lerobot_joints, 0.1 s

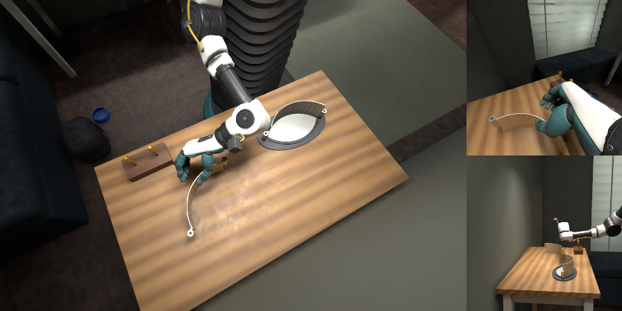R joints 12 30 67 -27 -92 152, 367 -636 109, 31 -59 -74, -84 -54 8, 28, tips 15 25 124, 21 69 126, 4 68 125, -12 70 122, -27 71 109. Torso joints 432. Base. Camera 545 -677 693, -24 27 -93, 68 73 3
{"j1.pos": 12.2, "j2.pos": 30.0, "j3.pos": 67.3, "j4.pos": -26.9, "j5.pos": -91.5, "j6.pos": 152.5, "grip.pos": 30, "thumb_x.pos": 14.5, "thumb_y.pos": 25.3, "thumb_z.pos": 124.0, "index_x.pos": 21.3, "index_y.pos": 69.0, "index_z.pos": 125.6, "middle_x.pos": 4.5, "middle_y.pos": 68.4, "middle_z.pos": 125.1, "ring_x.pos": -12.4, "ring_y.pos": 69.6, "ring_z.pos": 121.8, "little_x.pos": -27.3, "little_y.pos": 71.2, "little_z.pos": 109.3, "t1.pos": 431.9, "forward.pos": 0.0, "left.pos": 0.0, "turn_left.pos": 0.0}

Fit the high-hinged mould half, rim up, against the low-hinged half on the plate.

{"j1.pos": 14.2, "j2.pos": 28.7, "j3.pos": 60.8, "j4.pos": -28.5, "j5.pos": -87.1, "j6.pos": 154.4, "grip.pos": 23, "thumb_x.pos": 15.0, "thumb_y.pos": 30.8, "thumb_z.pos": 123.5, "index_x.pos": 21.3, "index_y.pos": 64.5, "index_z.pos": 125.1, "middle_x.pos": 4.5, "middle_y.pos": 65.9, "middle_z.pos": 125.1, "ring_x.pos": -12.4, "ring_y.pos": 65.6, "ring_z.pos": 121.8, "little_x.pos": -27.3, "little_y.pos": 68.2, "little_z.pos": 109.3, "t1.pos": 431.9, "forward.pos": 0.0, "left.pos": -0.2, "turn_left.pos": 0.0}
